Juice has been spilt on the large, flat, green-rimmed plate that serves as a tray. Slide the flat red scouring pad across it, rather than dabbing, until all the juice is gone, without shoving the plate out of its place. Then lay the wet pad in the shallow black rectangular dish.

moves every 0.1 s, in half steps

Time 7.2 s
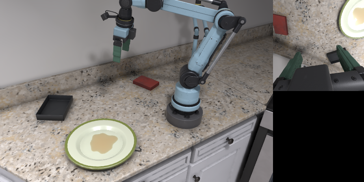C531 R486602487489599511471507405094

hold
R502506507499514501500
R504516520497534506500
R507526534495554512500
R512532543494570516500
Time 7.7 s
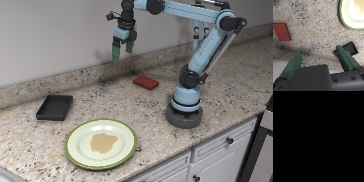C531 R487605492486598512446502416094

R515536549492580517500
R517538553492584517500
R518540554491586519500
R522540553490586520500
R525538553488584522500
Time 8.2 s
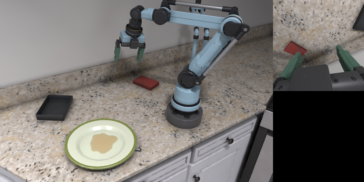C531 R492615505480597516404484477094

R527538551488584522500
R529538551486584522500
R531538549486584522500
R533538546484584523500
R536540546481584524500
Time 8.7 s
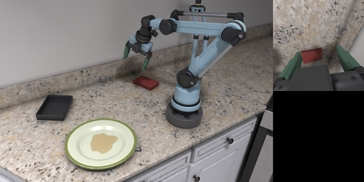C531 R500625518474594520420467550094

R538538545481582524500
R539538543480582525500
R540538539480580525500
R540540539479582527500
R540538536477582528500
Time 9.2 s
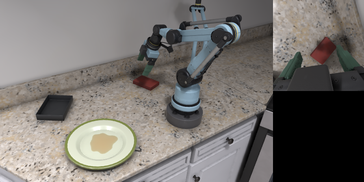C531 R510636529468592524484469594094

R539538535477580528500
R537538536476578530500
R535538539474576528500
R530532535477568525500
R523528531481558521500
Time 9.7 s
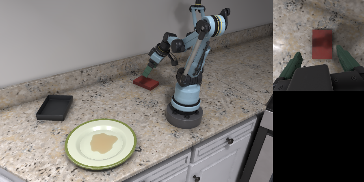C531 R519645538462588528551494586094

R515520522487538515500
hold
R501502501499504501500
hold
hold
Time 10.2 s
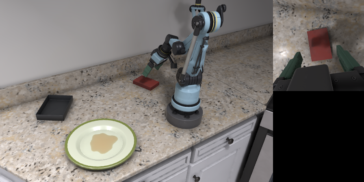C531 R520647540462588529561500579094

R495518506
R488538511
R481554515
R480560517
R480558517
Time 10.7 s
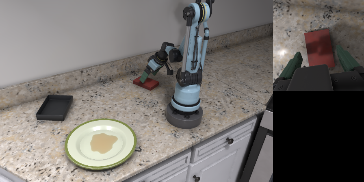C531 R516658543462587529561500579094

R485548513499500499492
R488538511
R492528506
R494514503
hold
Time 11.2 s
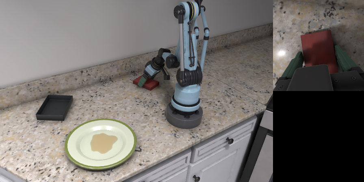C531 R513666545462588529561500579086

R500500500
R500500500500500500472
R500500500
hold
hold
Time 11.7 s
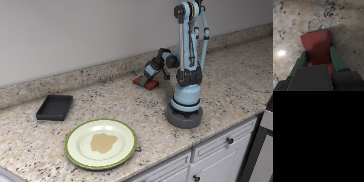C531 R513666545462588529561500579059

hold
hold
R499478501
R499456501
R493438496500498500500
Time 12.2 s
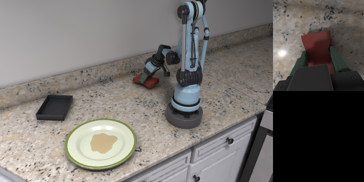C531 R513660545462588529561500579059

R485434487501494501500
R472446459501488501500
R460464431503482503500
R445482412503476503500
R431494403502472504500
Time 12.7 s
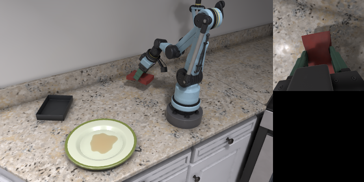C531 R503650530458587524549499587059

R424498399500472503500
R424498399500472503500
R427498393500472503500
R432498390499474504500
R443498387499476504500
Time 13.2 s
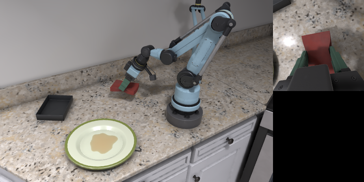C531 R485649504451586514527500596059

R453498382499476504500
R464498376500476503500
R474498374500476503500
R485498373497476503500
R495500371497474503500
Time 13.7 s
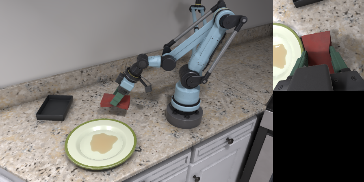C531 R478649472448585504507499600059

R504500371497474503500
R509502374499474504500
R510508385499478501500
R505516394499482501500
R494520414
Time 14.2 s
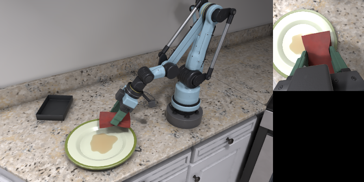C531 R480651443446584494489499599059

R490522434497494500500
R491514462
R498506487
hold
hold
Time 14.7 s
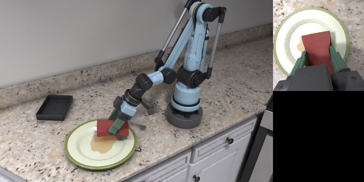C531 R478653436446584493487500599059

hold
R487518502501500496500
R473538506502500491500
R465554506501500490500
R468556503501500490500
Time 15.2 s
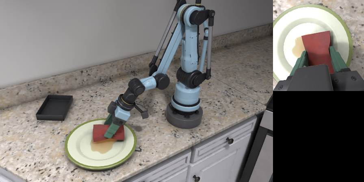C531 R473661437451587493487500599059

R463538502
R459518501
R459506492
R464502481
R477500454
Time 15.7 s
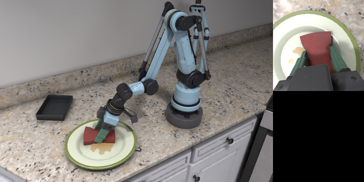C531 R464665435452588494487500599059

R491500432
R508500423
R516500428
R527500452
R536500476
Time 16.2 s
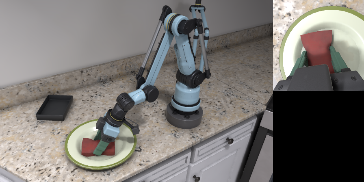C531 R467665419452588494487500599059

R541500497
R537500509
R517500523
R495502533
R496502537
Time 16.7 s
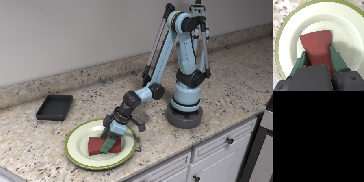C531 R471665424452588493487500599059

R506500538
R499500537
R482502535
R472502531
R471500523
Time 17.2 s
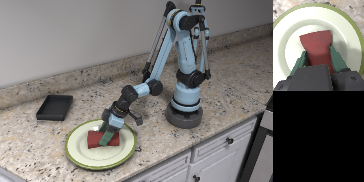C531 R469665433452588493487500599059

R472500501
R474502481
R477502466
R484500461
R499500459
